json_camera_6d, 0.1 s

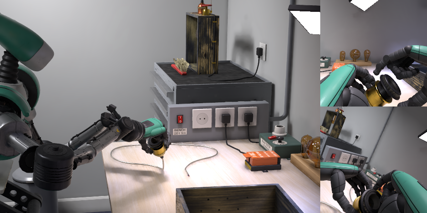R -15 117 1783, 23 64 73, 66 -66 36, 44, tips 15 6 124, 15 87 125, 6 43 74, -10 40 66, -21 39 59. L -7 138 1815, 39 72 -57, -90 43 -8, 40, tips 15 -19 124, 21 -73 125, 4 -75 125, -12 -68 122, -28 -70 109. Camera 1455, 0 -97 -24
{"right": {"position": [-0.015, 0.117, 1.783], "rotation": [-0.713, -0.401, 0.576, 0.661, -0.657, 0.361], "gripper": 0.044, "thumb": [0.015, 0.006, 0.124], "index": [0.015, 0.087, 0.125], "middle": [0.006, 0.043, 0.074], "ring": [-0.010, 0.040, 0.066], "little": [-0.021, 0.039, 0.059]}, "left": {"position": [-0.007, 0.138, 1.815], "rotation": [-0.181, -0.545, -0.819, -0.901, 0.425, -0.084], "gripper": 0.040, "thumb": [0.015, -0.019, 0.124], "index": [0.021, -0.073, 0.125], "middle": [0.004, -0.075, 0.125], "ring": [-0.012, -0.068, 0.122], "little": [-0.028, -0.070, 0.109]}}

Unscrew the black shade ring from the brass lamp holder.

{"right": {"position": [-0.015, 0.117, 1.783], "rotation": [-0.444, -0.600, 0.665, 0.864, -0.483, 0.140], "gripper": 0.044, "thumb": [0.015, 0.006, 0.124], "index": [0.015, 0.087, 0.125], "middle": [0.006, 0.043, 0.074], "ring": [-0.010, 0.041, 0.066], "little": [-0.021, 0.039, 0.059]}, "left": {"position": [-0.008, 0.137, 1.815], "rotation": [-0.181, -0.545, -0.818, -0.901, 0.426, -0.085], "gripper": 0.025, "thumb": [0.017, -0.040, 0.119], "index": [0.021, -0.060, 0.122], "middle": [0.004, -0.070, 0.124], "ring": [-0.012, -0.068, 0.122], "little": [-0.028, -0.069, 0.109]}}
